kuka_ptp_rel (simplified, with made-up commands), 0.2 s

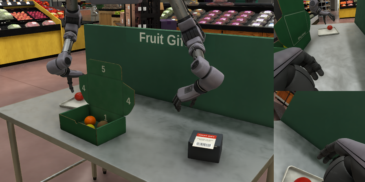R joints -49 14 103 40 -101 -151, -120 -279 895, -26 16 -95, -81 50 31, 83, tips 15 -2 124, 25 96 126, 5 96 125, -15 96 122, -38 93 108. L joints -6 27 84 65 -107 -84, 214 353 926, -48 -1 -88, 5 100 -4, 36, tips 15 -22 124, 23 -73 125, 5 -72 125, -13 -72 122, -34 -73 109. Torso joints 697. Base. Camera 1557 335 1423, -94 -15 -31, -15 99 -2

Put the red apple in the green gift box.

R: PTP_REL {A1 4.68, A2 -1.74, A3 -9.32, A4 -2.28, A5 2.88, A6 -4.06}
R: GRIP(79.2)
R: SET_thumb({thumb_x -0.1, thumb_y 3.0, thumb_z 0.0})
R: SET_index({index_x 0.4, index_y -1.2, index_z 0.0})
R: SET_middle({middle_x 0.0, middle_y -1.2, middle_z 0.0})
R: SET_ring({ring_x -0.3, ring_y -4.2, ring_z 0.0})
R: SET_little({little_x 0.6, little_y -4.0, little_z 1.2})
L: GRIP(36.4)
